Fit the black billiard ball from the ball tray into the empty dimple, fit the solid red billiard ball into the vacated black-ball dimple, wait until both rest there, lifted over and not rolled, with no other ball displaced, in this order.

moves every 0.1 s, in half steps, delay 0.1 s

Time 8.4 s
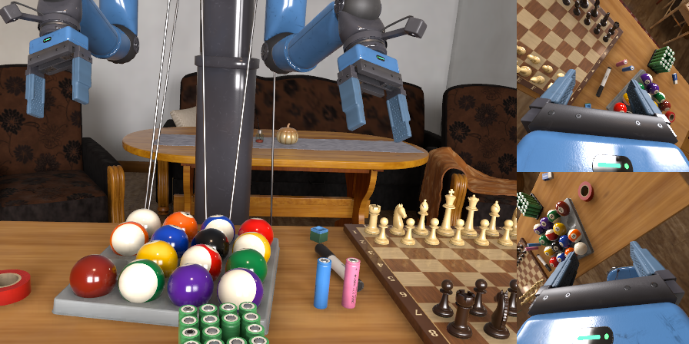C514 R416526451513587452411531533094e413497556 L549526427512582444417477449094e515497533

hold
B503499495
B510495483
B519490468
B525486459
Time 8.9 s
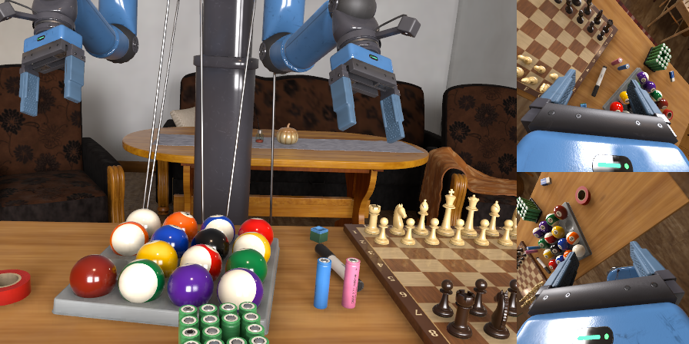C514 R411525451511587451412531537094e411497555 L542525423509582443415477452094e513497530

B527485456
B524487460
B517491471
B507496487
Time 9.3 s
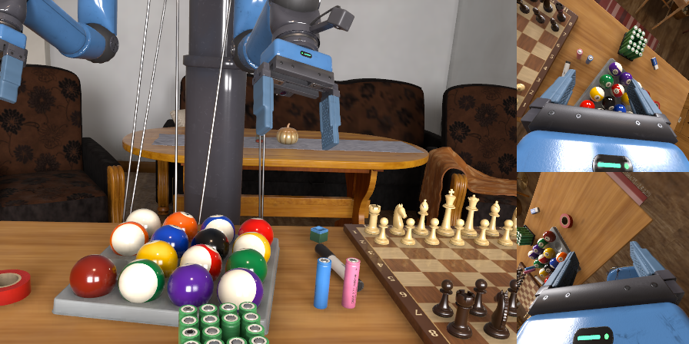C514 R386527449505587451418532547094e402497554 L513526405503582443410478463094e499497516

hold
hold
hold
hold
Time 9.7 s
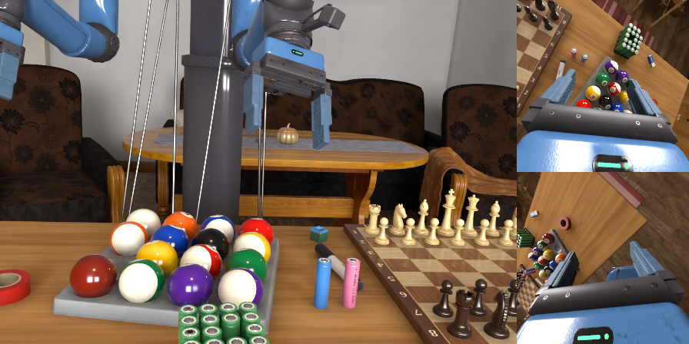C514 R386525452504587451418531548094e400497555 L512525405502582443409477464094e497497514

hold
hold
hold
hold
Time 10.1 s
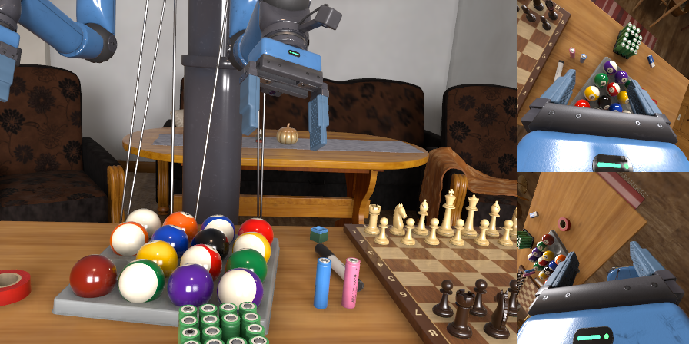C514 R385526450505587451418532548094e400497554 L511526404502582443409478464094e497497514

hold
L478520508512496501473
L453540513524490504500
L445544516528488504500
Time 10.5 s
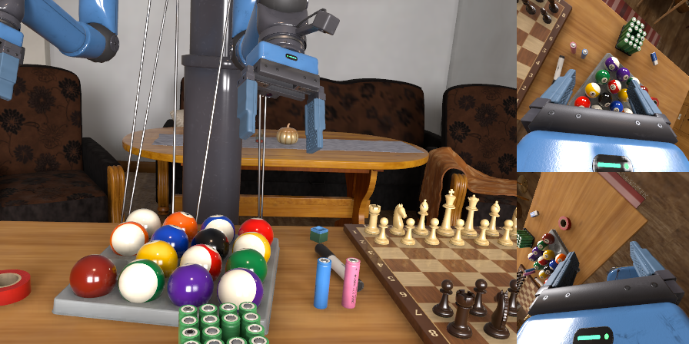C514 R386526451504587451418531548094e400497554 L508529406503586448411479461094e497497514

L447544518528490504500
L451548518528490504500
L453550517528488506500
L455552517528488506500
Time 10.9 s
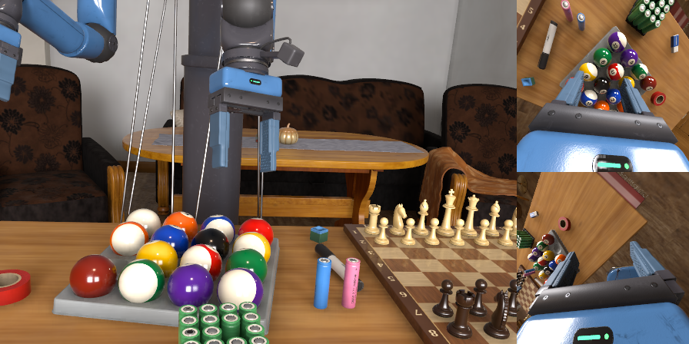C514 R385526451504587451418531548094e400497554 L497539409504595468415486449067e497497508

L459554517528490504500
L467558514528490504500
L475560512528490506500
L485548509522492504500
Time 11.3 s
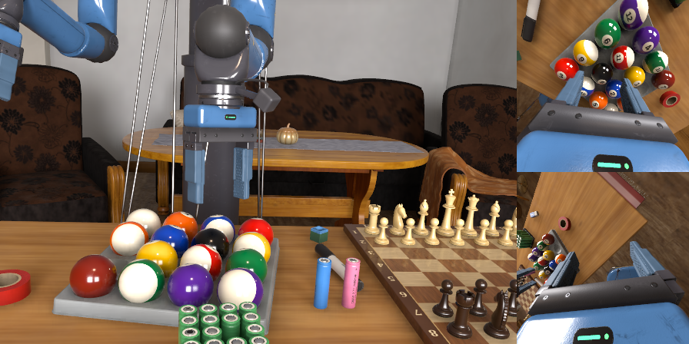C514 R385526451504587451418531548094e400497554 L488552413502600490420496440067e496497499

L492532505514494503500
L498518502
L500508502502500502500
hold
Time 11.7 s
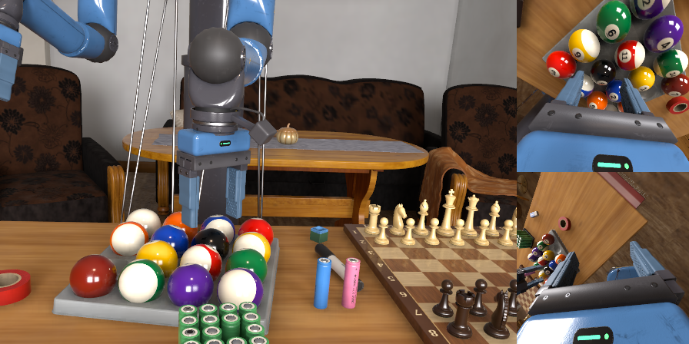C514 R385526451504587451418531548094e400497554 L487559414500600500423500437067e495496493

hold
hold
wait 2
L500522500
L498546500500500498500
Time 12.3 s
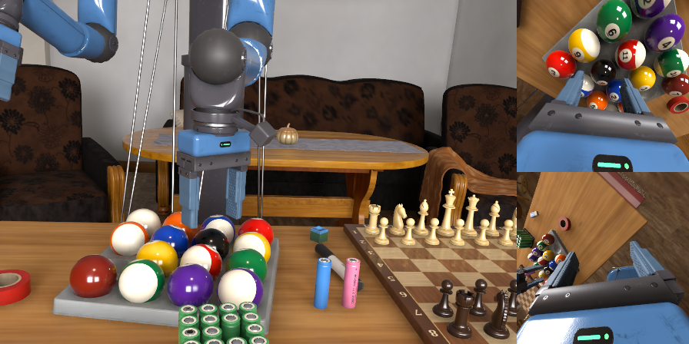C514 R385526451504587451418531548094e400497554 L487559414499600500423500437067e496496493

L498548498
L500540498500500500493
L500528500
L500516500
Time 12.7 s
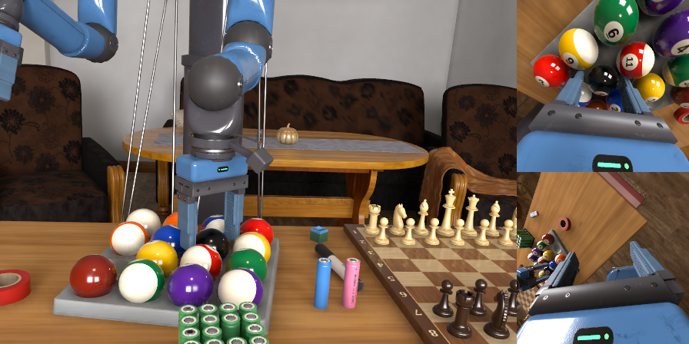C514 R385526451504587451418531548094e400497554 L486569414500600501423501437067e495495491

L500506502
hold
hold
L500500500500500500486
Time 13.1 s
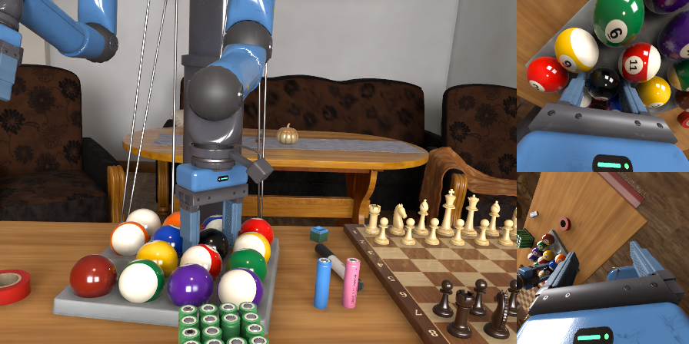C514 R385526451504587451418531548094e400497554 L486571414500600500423500437060e495495491

hold
L500500500
hold
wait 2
L500478500
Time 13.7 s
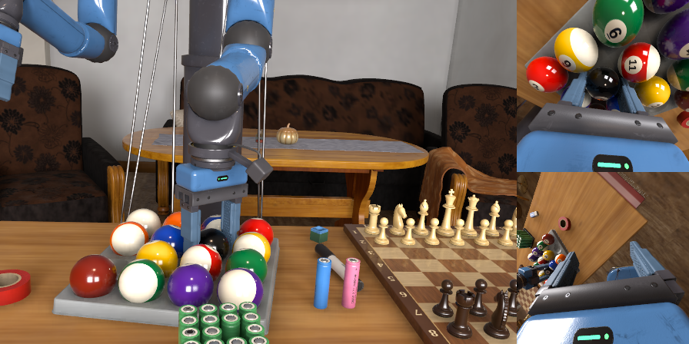C514 R385526451504587451418531548094e400497554 L486571414500600500423500437056e495495491

L500456500498498500500
L496438498
L488430497
L471436490
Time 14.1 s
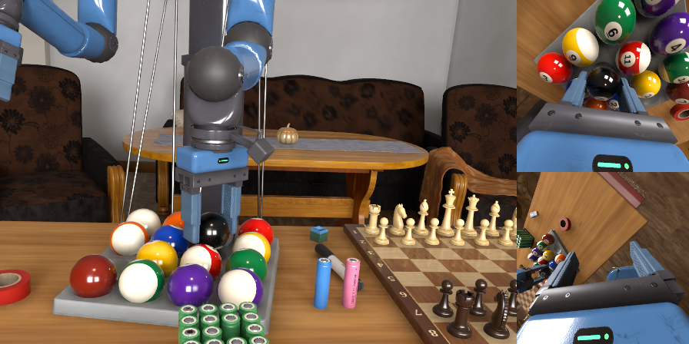C514 R385526451504587451418531548094e400497554 L486563413500600499423500436056e495496493

L453452483
L438474478
L432488473
L430496473
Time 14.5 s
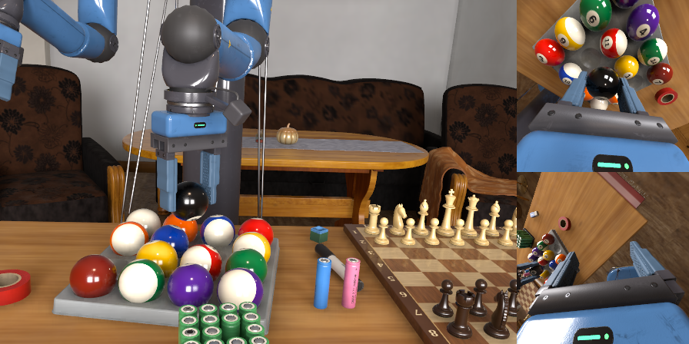C514 R385526451504587451418531548094e400497554 L476552410500600499423500436056e493495488

L430498475
L432502475
L436504476
L453510483
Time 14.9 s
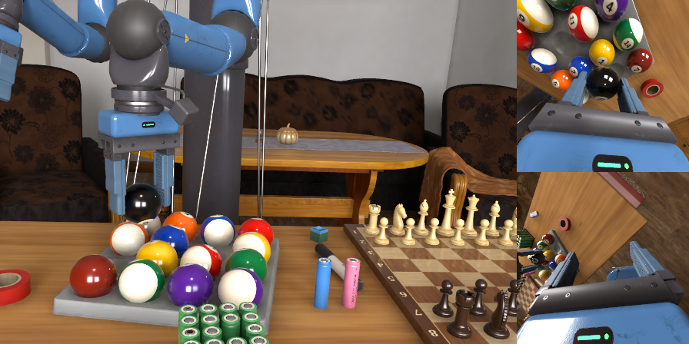C514 R385526451504587451418531548094e400497554 L461553404500600500423500436056e487491479

L475516492
L492512497
L498504500
L500500502
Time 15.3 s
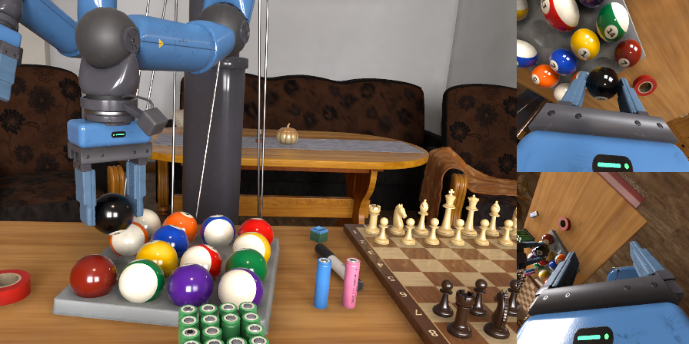C514 R385526451504587451418531548094e400497554 L454556401500600500423500436056e483489475

hold
hold
hold
L500520500
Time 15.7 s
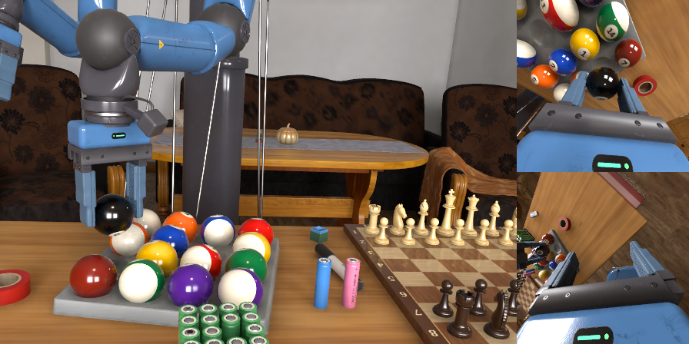C514 R385526451504587451418531548094e400497554 L454556401500600499423500436056e483489475

L502542500
L502550500500502500500
L500550500
L500540500500500500500
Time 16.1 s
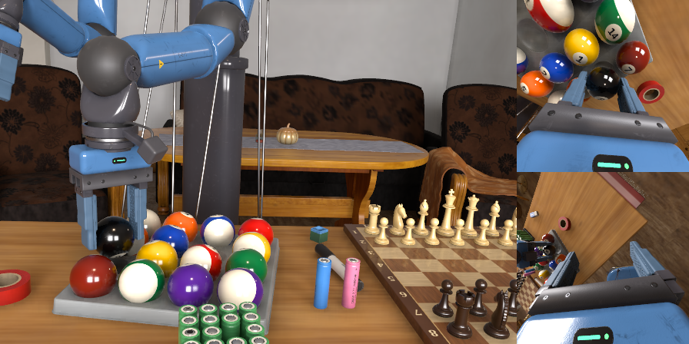C514 R385526451504587451418531548094e400497554 L454565401500600500423500437056e483489474

L500528502
L500516502
L500508500500500500514
L500502500500500500511
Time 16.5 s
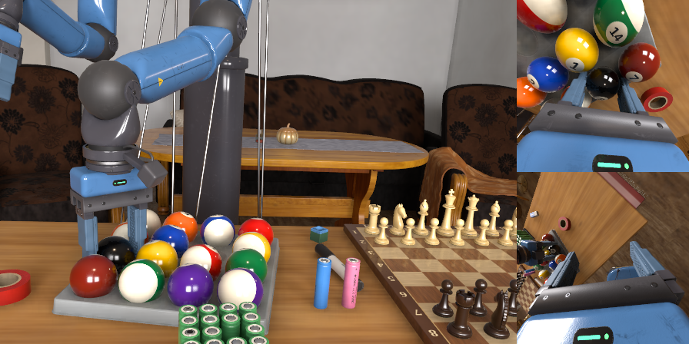C514 R385526451504587451418531548094e400497554 L454571401500600500423500437056e482488472

hold
hold
hold
hold
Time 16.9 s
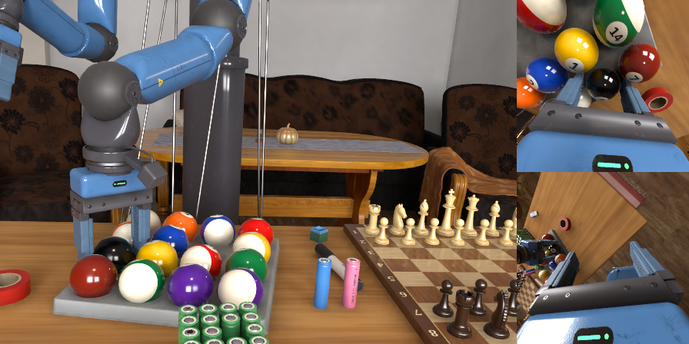C514 R385526451504587451418531548094e400497554 L454571401500600500423500437067e482487472

hold
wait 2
L500478500
L502456502
L511442507
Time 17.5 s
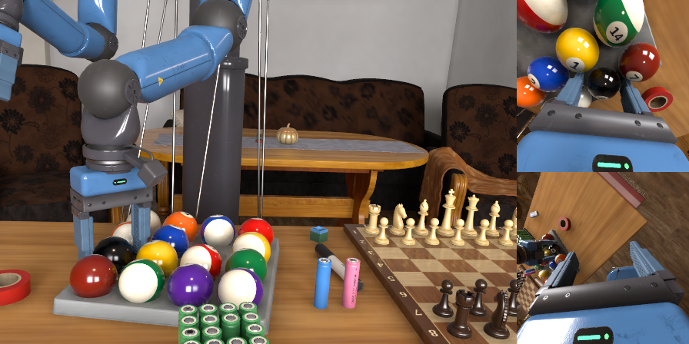C514 R385526451504587451418531548094e400497554 L454570401500600500423500437067e482488472

L527440514
L552454526
L573476539
L583492544
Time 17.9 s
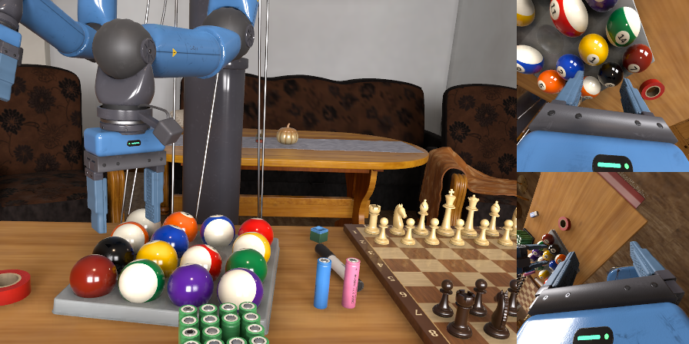C514 R385526451504587451418532548094e400497554 L460558405500600500423500437067e487491480

L585500546
L585502544
L585500544
L583500544
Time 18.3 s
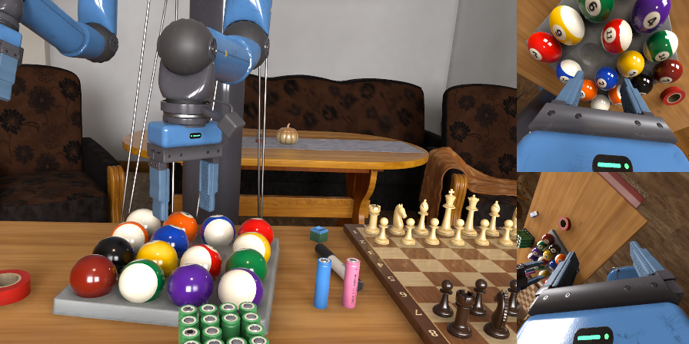C514 R385526451504587451418531548094e400497554 L479557415500600500423500437067e494496493

L581502544
L575504541
L565506533
L544514523
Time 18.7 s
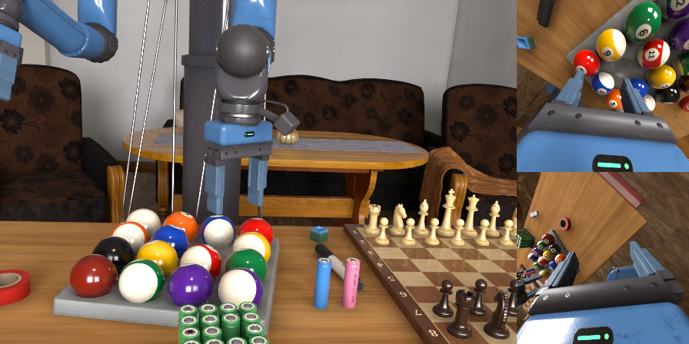C514 R385526451504587451418532548094e400497554 L497557424500600500423500437067e497497504

L525518512
L510514505
L502508502
hold
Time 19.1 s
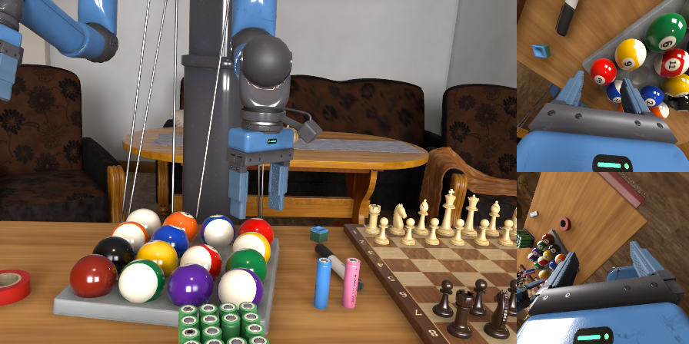C514 R385526451504587451418531548094e400497554 L503560428500600500423500437067e498497507

hold
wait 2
L500498498
hold
hold
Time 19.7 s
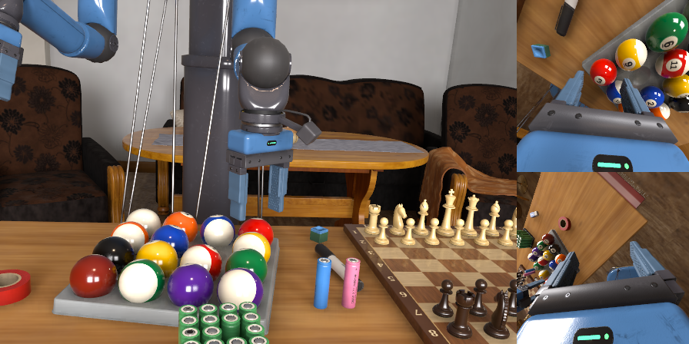C514 R385526451504587451418531548094e400497554 L503560428500600500423500437067e498497507

hold
L500518500
L500536500
L500542500
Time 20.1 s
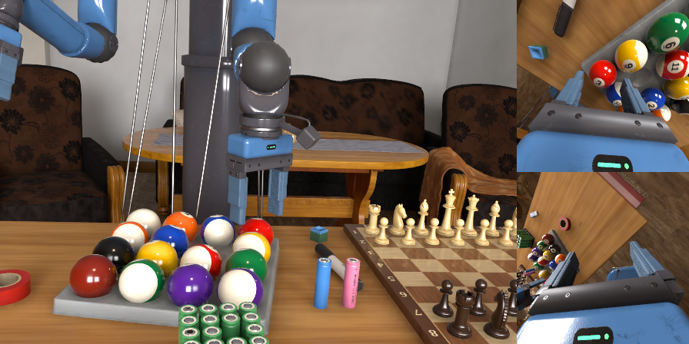C514 R385526451504587451418531548094e400497554 L503563428500600500423500437067e498497507

L500538500500500500493
L500528500
L500516500
L500508502
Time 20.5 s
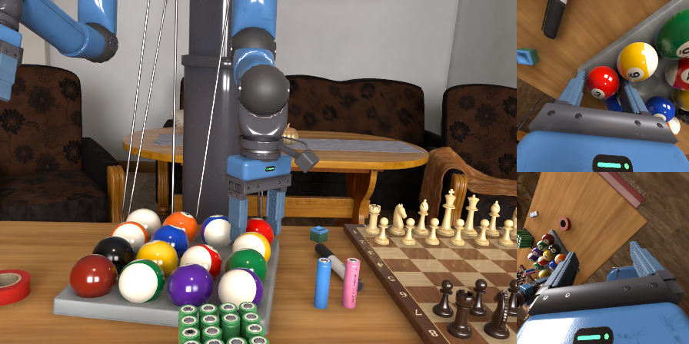C514 R385526451504587451418531548094e400497554 L503571427500600500423500437060e498497506

hold
hold
L500498500500500500486
hold
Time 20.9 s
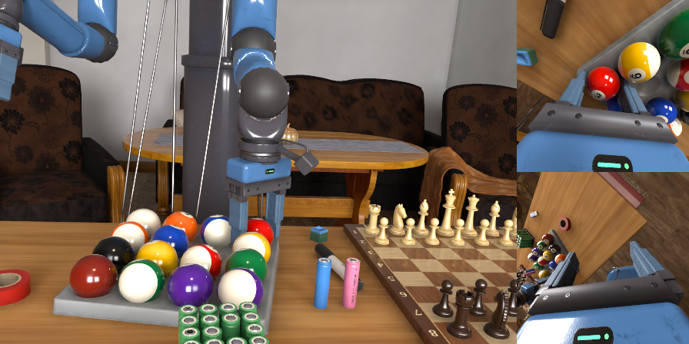C514 R385526451504587451418531548094e400497554 L503571428500600500423500437057e498497506

hold
hold
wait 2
L500478500
L498454500
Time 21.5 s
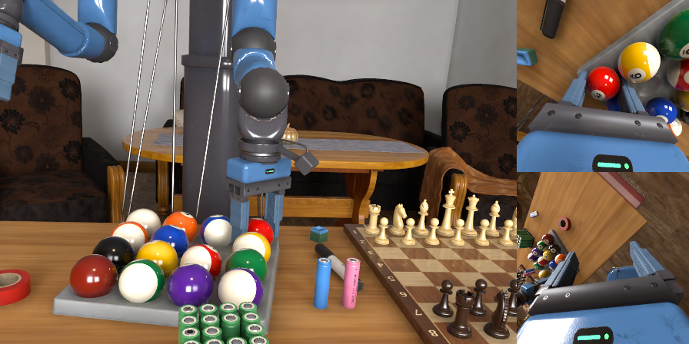C514 R385526451504587451418531548094e400497554 L503571428500600500423500437056e498497506

L494436496
L487428491
L464436471
L440452452500500500500
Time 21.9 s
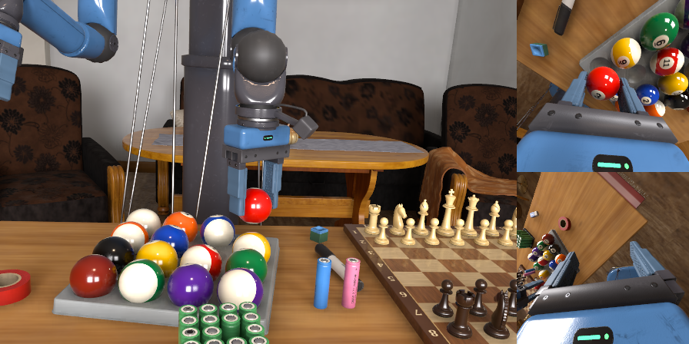C514 R385526451504587451418531548094e400497554 L501557426500600500423500436056e498497506

L436476446
L443498454
L462512469
L481516483
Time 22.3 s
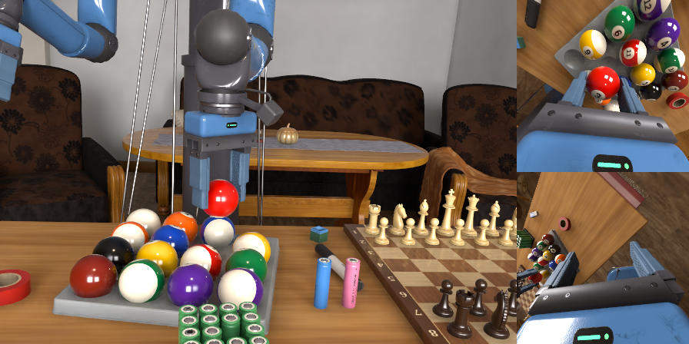C514 R385526451504587451418531548094e400497554 L488553415501600500423501437056e496496495

L492512495
L498504500
hold
L500500500
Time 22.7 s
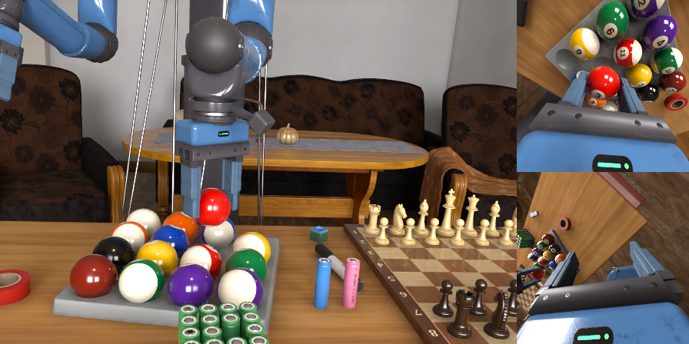C514 R385526451504587451418531548094e400497554 L486556414500600500423500437056e495496493

hold
hold
L500520500
L500540500
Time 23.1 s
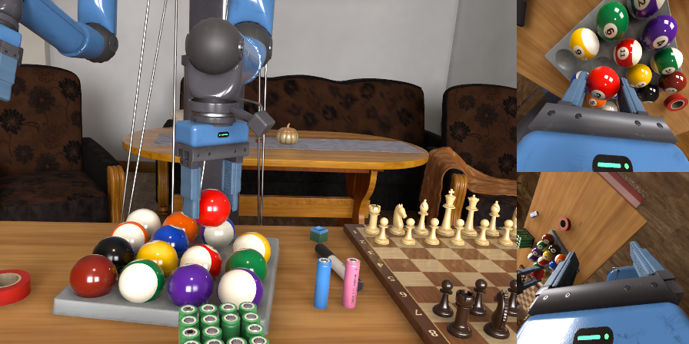C514 R385526451504587451418531548094e400497554 L486556413500600500423500437056e495496493

L500550502
L500550500
L500542500
L500528500
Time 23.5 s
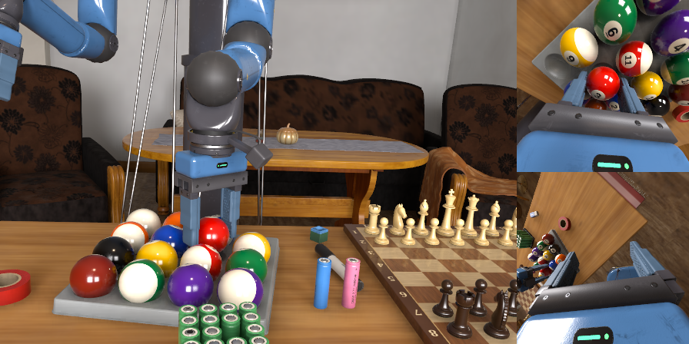C514 R385526451504587451418531548094e400497554 L486568413500600500423500437056e495495492

L500516502
L500508502500500500514
L500502500500500500511
hold
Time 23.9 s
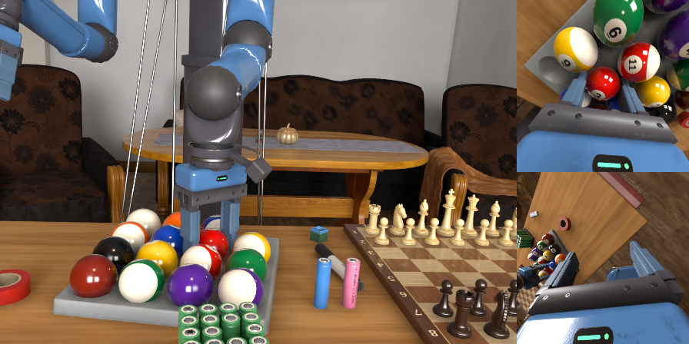C514 R385526451504587451418531548094e400497554 L486571414500600500423500437056e495495491

L500500500
hold
hold
hold
hold
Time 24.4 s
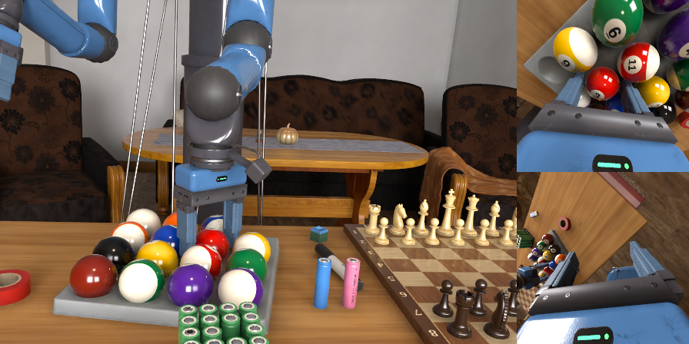C514 R385526451504587451418531548094e400497554 L486571414500600500423500437067e495495491

L500480500
L500458500
L500444502
L502438502498500500527
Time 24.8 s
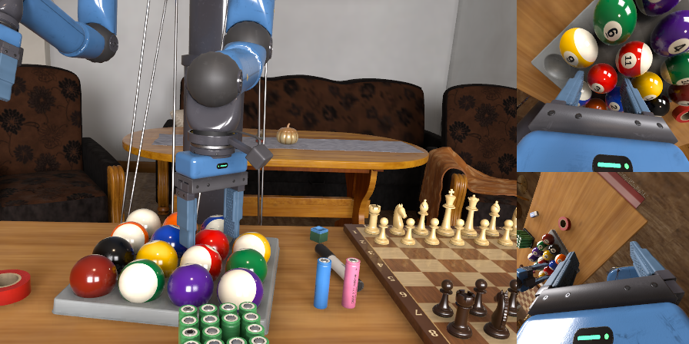C514 R385526451504587451418531548094e400497554 L486565414500600500423500437067e495495492

L502438496486500499500
L501442492472500498500
L500444494466500498500
L500444496466500496500
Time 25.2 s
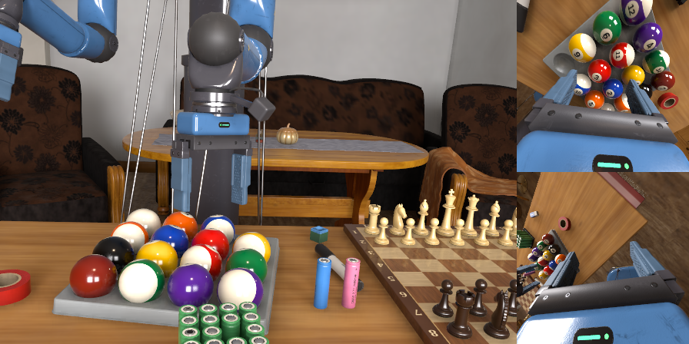C514 R385526451504587451418531548094e400497554 L486552412501599485423492437094e496497499

L500444498466500496500
L500444502464500497500
L500444506464500497500
L499446512466500498500
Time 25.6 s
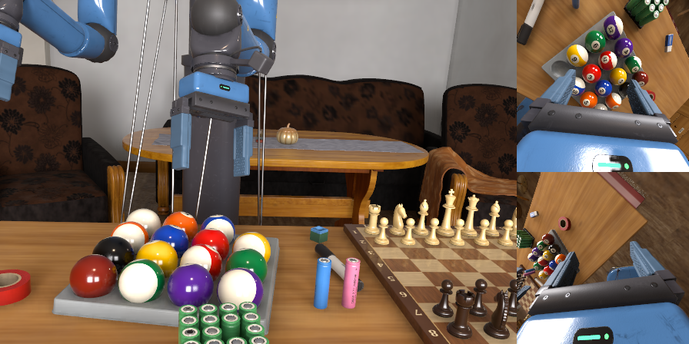C514 R385526451504587451418531548094e400497554 L486539413504591459422477441094e498497512

L499446518466500498500
L499448520464500497500
L498454522464500497500
L498460522464500497500
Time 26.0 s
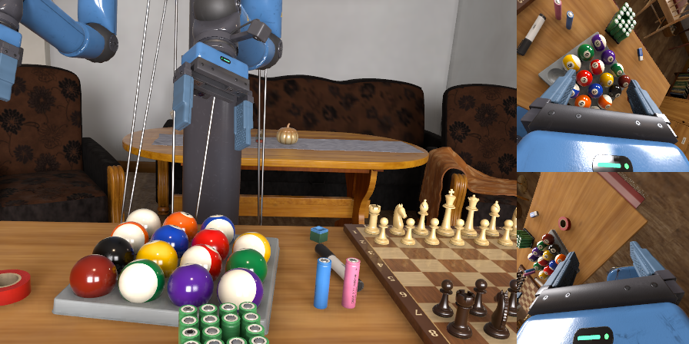C514 R385526451504587451418531548094e400497554 L486527417506577437422464449094e502495528

L499468516464500497500
L499476510468500498500
L498488506480500499500
hold
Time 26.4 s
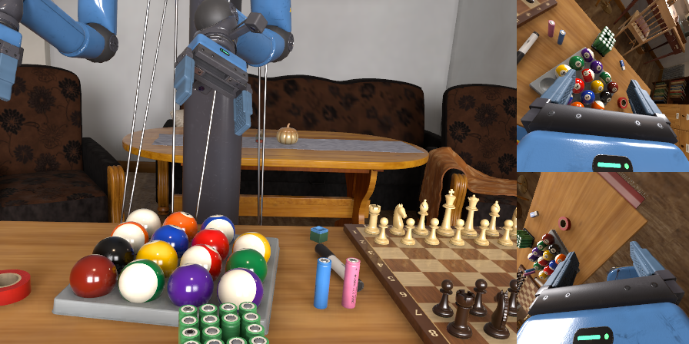C514 R385526451504587451418531548094e400497554 L486521420508559420421455459094e509491541

hold
hold
hold
hold
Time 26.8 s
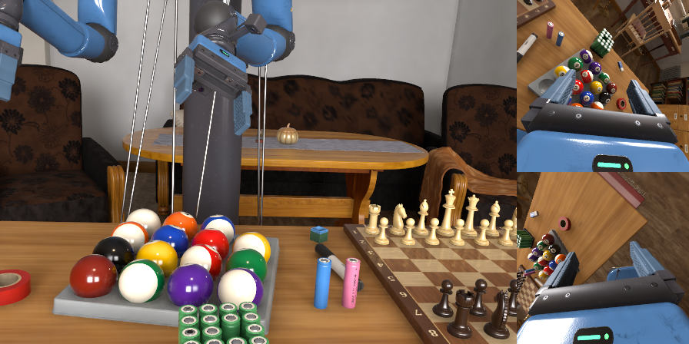C514 R385526451504587451418531548094e400497554 L486521420508558419421454460094e510491542

hold
hold
hold
hold
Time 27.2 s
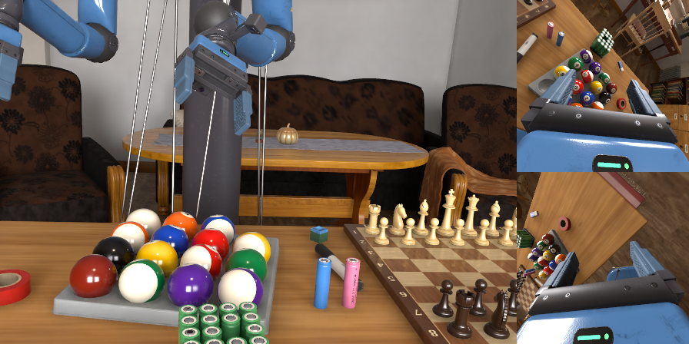C514 R385526451504587451418531548094e400497554 L486521420508558419421454459094e510491542

hold
hold
hold
hold
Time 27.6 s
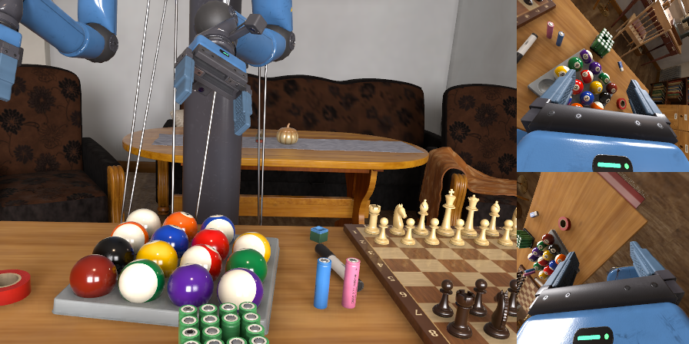C514 R385526451504587451418531548094e400497554 L486521420508558419421454459094e510491542

hold
hold
hold
hold
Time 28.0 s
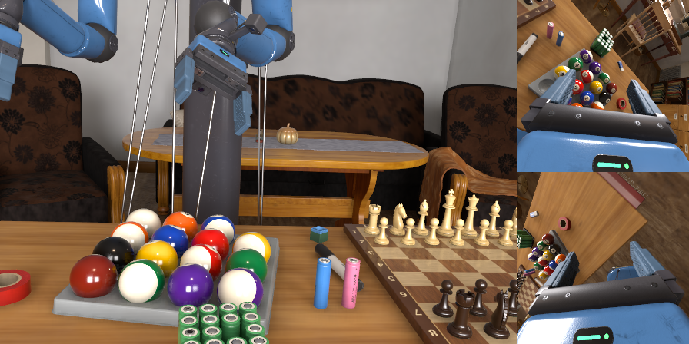C514 R385526451504587451418531548094e400497554 L486521420508558419421454459094e510491542

done
